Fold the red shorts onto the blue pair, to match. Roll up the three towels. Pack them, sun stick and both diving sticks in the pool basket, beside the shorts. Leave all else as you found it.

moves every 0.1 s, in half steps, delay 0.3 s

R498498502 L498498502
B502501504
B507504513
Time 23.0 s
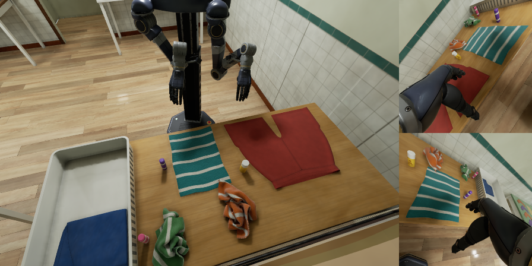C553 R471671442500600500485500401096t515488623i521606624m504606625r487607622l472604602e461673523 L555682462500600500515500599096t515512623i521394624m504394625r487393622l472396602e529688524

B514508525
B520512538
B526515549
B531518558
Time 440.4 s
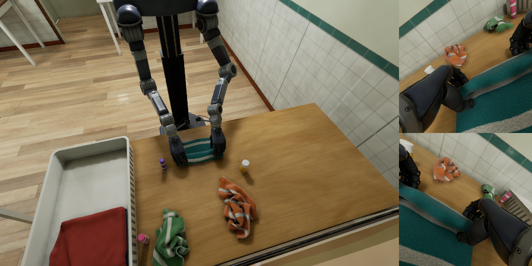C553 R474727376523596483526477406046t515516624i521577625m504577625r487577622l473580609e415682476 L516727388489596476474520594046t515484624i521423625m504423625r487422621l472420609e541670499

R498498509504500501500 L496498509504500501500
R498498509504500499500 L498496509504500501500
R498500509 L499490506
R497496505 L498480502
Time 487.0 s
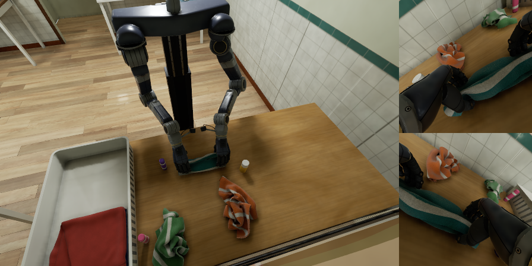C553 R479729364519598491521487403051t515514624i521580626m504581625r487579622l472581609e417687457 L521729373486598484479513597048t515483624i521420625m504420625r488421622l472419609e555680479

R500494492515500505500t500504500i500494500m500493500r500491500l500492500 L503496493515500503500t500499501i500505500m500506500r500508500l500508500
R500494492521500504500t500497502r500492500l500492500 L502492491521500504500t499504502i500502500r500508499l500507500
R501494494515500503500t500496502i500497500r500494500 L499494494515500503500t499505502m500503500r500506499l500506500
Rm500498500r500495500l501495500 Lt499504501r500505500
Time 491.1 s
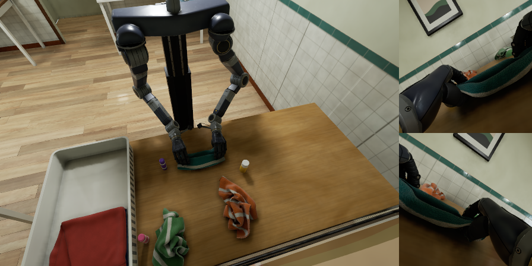C553 R478729370533566432514426434008t516539622i522562626m504561626r487558623l472556609e406683471 L520729379498566425486574566008t517458621i522434626m504436626r487441622l473442609e559678488

Rt503524490
hold
R498498502500500500500t503523490i498482493 L500500502502500500500t501481491i498520493m501511495r501502499l500499500
R498498500509500502500t501509496i499492497m501499498r500505500l499508502 L500498502510500500500t500494498i499510497m500503498r500495500l499492501e512494499
R498498500517502504500t500486502i500510500m500512500r500515500l499519502 L500498502517500502500t498517503i499493499m500488499r501487500l498482502e518490496
R498498502524502505500t499471502i500518499m500517499r500525499l501528500 L498496502522500506500t498532503i500482499m500481499r500477499l499479501e520488498
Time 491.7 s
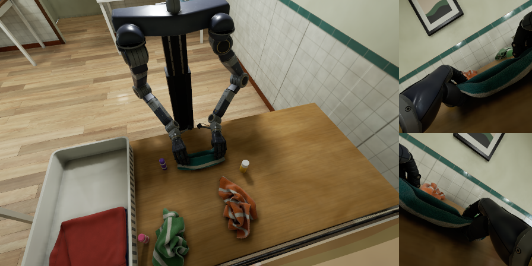C553 R478729370533566433514426434008t516539622i521563626m504561626r487558623l472556609e406683471 L519729379499567425485574566008t517458621i522434626m504436626r487441622l473442609e559678488

R497496505526500505500t499470501i500521499m500521499r501521498 L499496504524500505500t498533502i500481499m500482499r501481499l501483499e518490498
R497498507521498504500t499472500i500515499m500515499l501512498 L497496505521500504500r500487499l501488498
R498504509517498504500t499474500i500506500m500507500r500504499e535494527 L497500507519500504500t499520500i500496500
R500506508517500504500t499475499m500501500e542494526 L499502506517500502500t499520499
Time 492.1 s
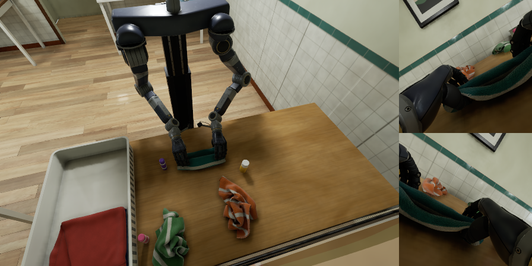C553 R478728370529578444516438423040t516524623i521580625m504579625r487581622l472583610e411682476 L520728379496577437483562577045t516478624i521418626m504418626r487419622l471420611e563675488

R499504506515500503500t499475499i500499500 L499504504515500503500t499519499i500501500l501499500
R501504506513500503500t499476499e504500501 L497504505513500503500t499518499
R499506506513500503500t499478498 L499504504513500501500
R497508507513500503500 L499504504513500501500t499515499
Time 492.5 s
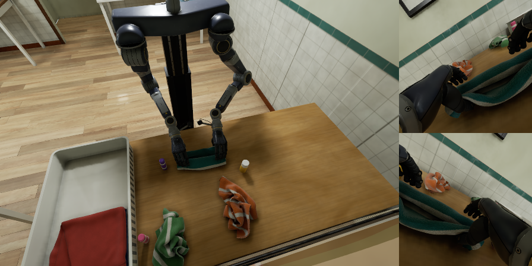C553 R477727371528584454517448416059t516512623i521586625m504586625r487585621l472587609e419681481 L519728380494585447481551584058t516488623i521414625m504414625r487414621l472413609e563675489

R495510507515500505500t499483498 L499504506513500501500
R496510509515500505500t499486498 L498502509513500503500t499509500i500502500r500504500l500503500
R496508511511500504500t499491498 L498502509511500502500t500495501i500505500m500502500r500506500l500506500
R494508511509500504500t499495498 L499502506508500500500t501485501i500508500m500504500
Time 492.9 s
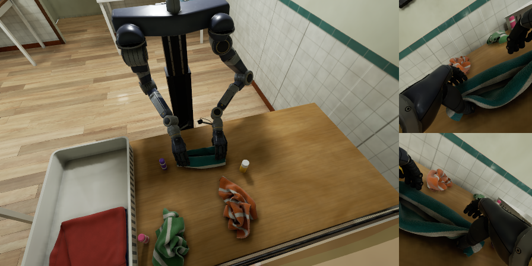C553 R478727372526589462519457412068t516502623i521585625m504586625r487585621l472587609e413682477 L519727381492589455481543588065t515494624i521415625m504414625r487414621l473413610e566674487

R494506510509500502500t499499499 L499500506509500502500t501481500i500508500m500505500r500503500
R495504507511500502500t499502499 L497498507509500502500i500507500m500506500r500505500l500503500
R495502507511500504500t499502500 L497496507511500502500t500493499i500506500m500507500r500508500l500507500
R495498507513500503500 L497496507513500501500i500506499m500507499r500510500l500509500
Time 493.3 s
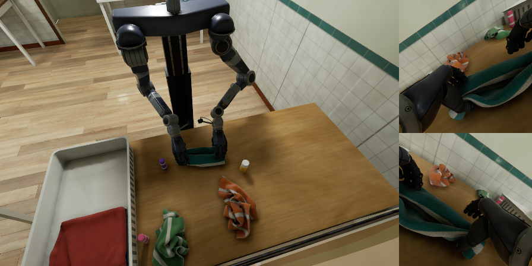C553 R477727374525592470520465409071t515499622i521585625m504586625r487585621l472587609e411683475 L519728383490592463480535592048t516483625i521423625m504418625r487420621l473419610e568672485

R497494507515500503500t499501500 L499494506515500503500t499500500i500504500m500506500r500508500l500509500e506496489
R499492506515500503500t500505502 L499494506517498504500t499502500m500504500r500506500
R498492502517500504500t500506502 L499492504517500504500m500503500r500504500l500504500
R500490500517500504500t501506502 L500490500517500502500i500502500m500502500r500503500l500503500
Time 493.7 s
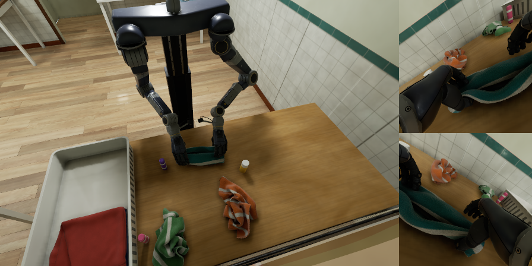C553 R477727375522595479521475405069t515502622i521585625m504586625r487585621l472587609e411684472 L518727384489595472480525595034t516477624i521430625m504426625r487430622l473428610e570671482

R500482500515500503500 L500482500515500503500r500502500
R498476500515500503500 L498474500513500503500m500501500r500502500
R500470498513500503500 L499470496513500503500m500501500l500501500
R500468492513500503500 L500468492515500501500
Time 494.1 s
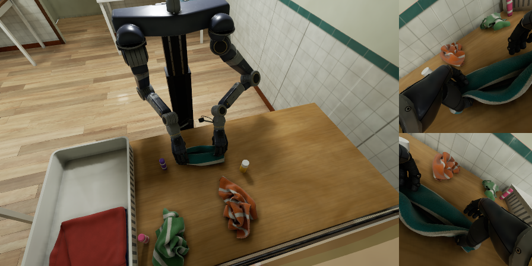C553 R477725376520598492521487403062t515508624i521585625m504586625r487585621l472587609e412685467 L518725385486598485479512597033t515478624i521432625m504429625r487434622l473433610e573668476

R502470483515500503500 L502472483515500503500t500504500i500493500m500495500r500490500l500490500
R504478479515500503500 L502476479515500503500t500512500i500484500m500486500r500485500l499482500
R501488487511500502500 L501486487t500512500i500485500m500486500r500481500l500484500
Ll501492499
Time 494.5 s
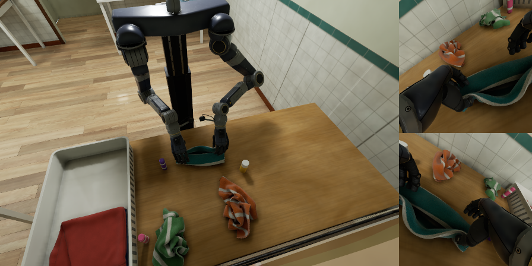C553 R477718374517598502521498402062t515508625i521585625m504586625r487585621l472587609e416687459 L518719383483599495478501598035t515479624i521430625m504429625r487433622l472431610e576665469

R499498504 L499498504500500500500l501495499
L499498504i500499500
hold
hold
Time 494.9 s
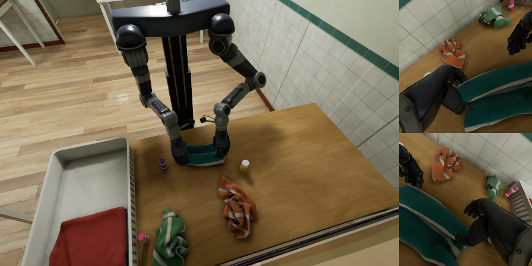C553 R477717373516598507521503402062t515509625i521585625m504586625r487585621l472587609e418688455 L519717382483599500479497598060t515491624i521416625m504415625r487415622l473415609e577664465

hold
R498500500 L500500498
R499502494502504500500 L501504484502502502500
R499506486504510501500 L501508469504504501500
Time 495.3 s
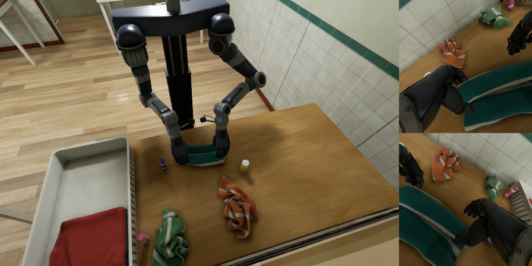C553 R478717373516598507521503402062t515509625i521585625m504586625r487585621l472587609e418688455 L519717382483599500479497598061t515491624i521415625m504415625r487415622l473412609e577664465

R501512484506512501500 L503510465504504501500
R501516487506512501500 L502512471507504503500
R498516490504512501500 L500516480
R497518497504510501500 L499520488504502501500
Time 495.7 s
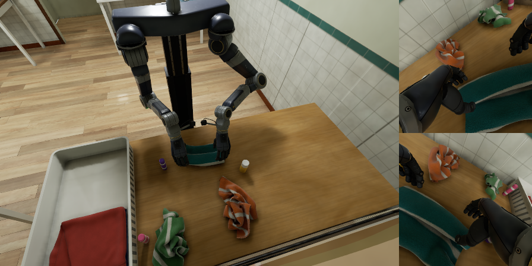C553 R478719370516598509515507401062t515509625i521585625m504586625r487585621l472587609e419688452 L519719376482598503481494598061t515491624i521415625m504415625r487415622l473412609e576663460

R498522498506510501500 L499522494504502501500
R500524498504510501500 L501522496504502499500
R500522498502506500500 L498522498502502500500
R498520500 L498520500
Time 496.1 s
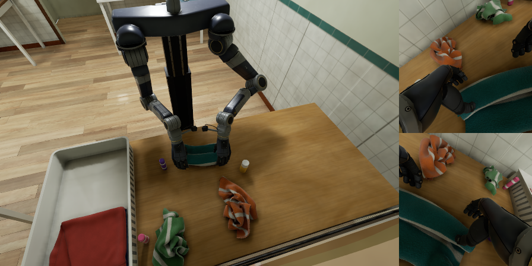C553 R477723369517598512507511401062t515509625i521585625m504586625r487585621l472587609e420688450 L520723372481598508483489598061t515491624i521415625m504415625r487415622l473412609e575662456

R498518502 L498518502
R498514502 L500514502500500500500
R498508502 L498508502
hold
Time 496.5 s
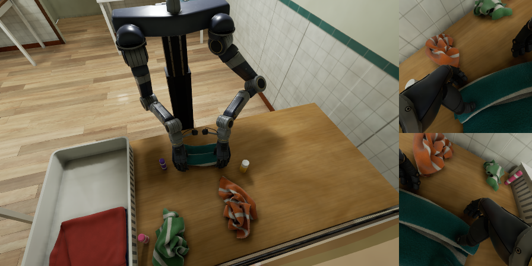C553 R478728368517598513504512401062t515509625i521585625m504586625r487585621l472587609e420688450 L520728372481598509484488598061t515491624i521415625m504415625r487415622l473412609e574663455

Lt500500501
Rt499500500
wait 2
L498502500
R500502502
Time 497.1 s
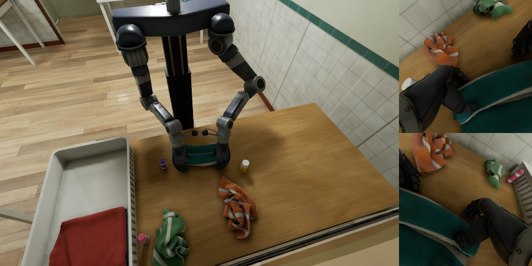C553 R478729368517598513504512401062t515509625i521585625m504586625r487585621l472587609e420688450 L519729372481598509484488598061t515491625i521415625m504415625r487415622l473412609e573664455

L498500502
hold
hold
hold
Rt500504500i500494500m500495500r500495500l500496500 Lt500497499i500505500m500505500r500505500l500506500
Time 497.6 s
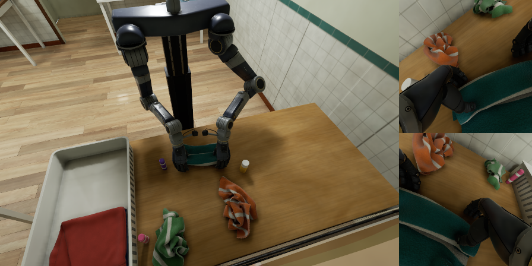C553 R478729368517598513504512401062t515509625i521585625m504586625r487585621l472587609e420688450 L519729372481598509484488598061t515491625i521415625m504415625r487415622l473412609e573664455

R498502500500500500500 L498502500500500500500
R498500500502500502500t500504500i500495500m500495500r500495500l500496500 L500500500502500500500t500496500i500505500m500505500r500505500l500505500
Rt500504500i500495500m500495500r500495500l500496500 Lt500495500i500505500m500505500r500505500l500505500
R500500500502500500500t500504500i500495500m500495500r500495500l500496500 L500500500502500502500t500494500i500505500m500505500r500505500l500505500
R500500500504500499500t500504500i500495500m500495500r500495500l500496500 L498500500504500501500t500495500i500505500m500505500r500505500l500505500
Rt500505500i500495500m500495500r500495500l500496500 Lt500495500i500505500m500505500r500505500l500505500
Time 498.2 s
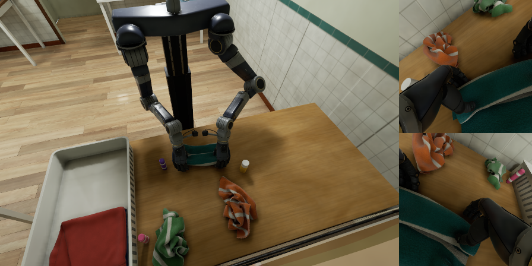C553 R478729368516598514504514401052t515512625i521578625m504579625r487579621l472582610e420688449 L520729372481598510484487598052t515489624i521422625m504421625r487421622l473420609e573664455

R498500500504500499500i500496500m500495500r500495500l500496500 L498500500502500502500t500495500i500505500m500505500r500505500l500505500
Rt500505500i500496500m500495500r500496500l500496500 L498502500502500502500t500495500i500505500m500505500r500505500l500505500
Rt500505500i500496500m500495500r500496500l500496500 L500500500502500500500t500495500i500505500m500505500r500505500l500505500
R500500502498500500500t500506500i500496500m500495500r500496500l500496500 L500500502498500498500t500495500i500505500m500505500r500505500l500505500
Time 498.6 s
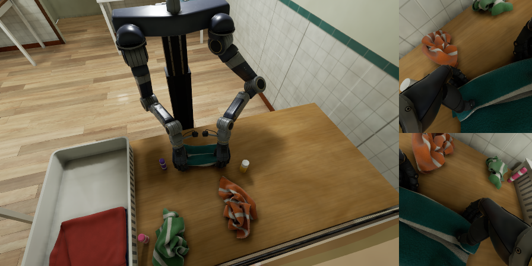C553 R478729368517597517504517402042t515515625i521572625m504573625r487572621l472576610e421688448 L519729372480597513484484597042t515485624i521428625m504428625r487427622l473427609e573663453

R500500502494500501500t500506500i500496500m500495500r500496500l500495500 L498500502494500499500t500494500i500505500m500505500r500505500l500505500
R501500504490500500500t500507499i500496500m500495500r500496500l500495500 L498502502491500498500t500494500i500505500m500505500r500505500l500505500
R499502504487500499500t500507499i500496500m500495500r500496500l500494500 L499502504487500499500t500493500i500505500m500505500r500505500l500505500
R498502502485500499500t500507500i500496500m500495500r500496500l500494500 L497500505485500499500t500496500i500505500m500505500r500505500l500505500
